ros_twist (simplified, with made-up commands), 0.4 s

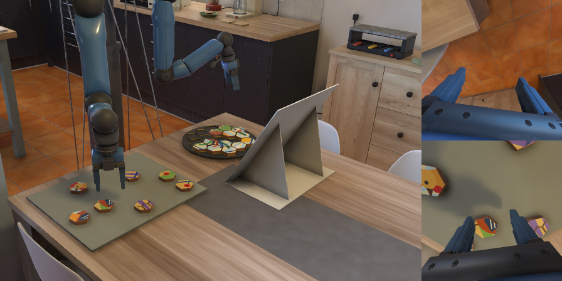R 423 -486 808, 0 1 -100, 68 74 1, 66. L 276 466 864, 14 17 -97, -79 62 0, 94. Base. Camera 1376 -1329 1568, -51 75 -43, 82 57 3

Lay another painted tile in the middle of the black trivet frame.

right_twist: {linear: {x: 0.006, y: -0.249, z: -0.018}, angular: {x: 0.01, y: -0.01, z: -0.64}}
right_gripper: {position: 0.066}
left_twist: {linear: {x: 0.000, y: 0.000, z: 0.000}, angular: {x: 0.00, y: 0.00, z: 0.00}}
left_gripper: {position: 0.094}
cmd_vel: {linear: {x: 0.000, y: 0.000}, angular: {z: 0.000}}
